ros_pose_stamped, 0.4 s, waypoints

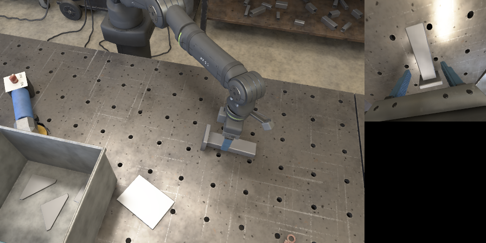R 599 539 948, 3 -9 -100, 100 1 3, 78. Camera 1091 511 1736, -54 -12 -83, -23 97 0
pose: {position: {x: 0.5987, y: 0.5386, z: 0.9483}, orientation: {x: 0.705, y: 0.708, z: -0.024, w: 0.042}}
gripper: {position: 0.0780}

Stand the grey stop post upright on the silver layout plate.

pose: {position: {x: 0.5992, y: 0.5367, z: 0.8983}, orientation: {x: 0.704, y: 0.708, z: -0.040, w: 0.041}}
